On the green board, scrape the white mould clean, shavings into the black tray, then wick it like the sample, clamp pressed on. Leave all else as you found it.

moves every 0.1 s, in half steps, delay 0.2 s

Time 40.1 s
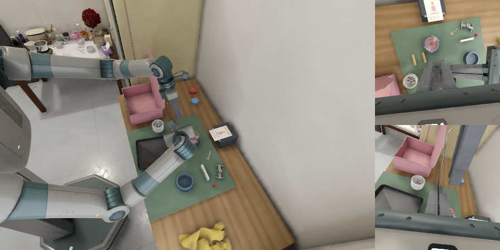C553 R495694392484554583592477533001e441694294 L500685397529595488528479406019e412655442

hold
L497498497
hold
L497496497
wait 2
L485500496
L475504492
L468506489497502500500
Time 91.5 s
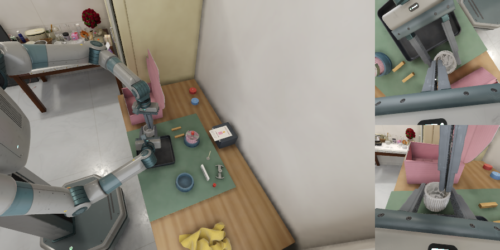C553 R456735414488535593599499513065e395715302 L461728408511599490402513512003e389651469

L509434502499488494500
L508464512499488494500
L508508512499488494500
L506544508501488496500
R488510498 L505564504502486494500
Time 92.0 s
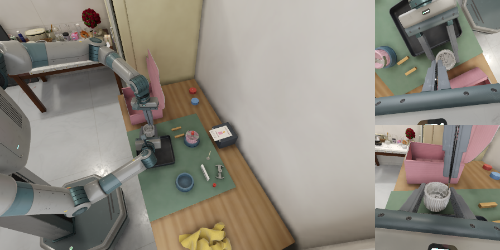C553 R456735414488534593599500513065e395715302 L462719409512599490401512504003e390648471

L503562497502486494500
L503524497501488493500
L505484497501488496500
L507446495501488496500
L507424495501488496500
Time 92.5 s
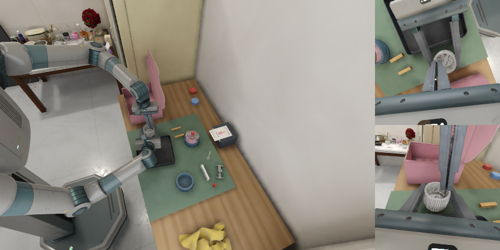C553 R456735414488534593599499513065e395715302 L462728409513599493401513494003e389653469

L505436504499488494500
L504464514499488494500
L504510514499488494500e491502505
L504544508501488496500
R488510498 L503564505504486495500
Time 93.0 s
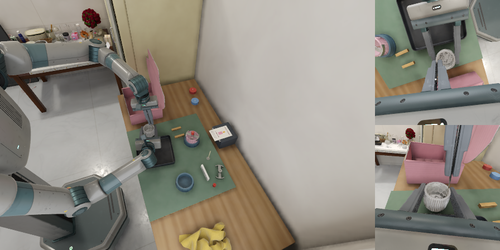C553 R457735414488534593599500513065e395715302 L462719410514599493402513486003e389649471

L503560500504488495500
L504524498502488494500
L505484497501488496500
L507446495501488496500
L508424496501488496500
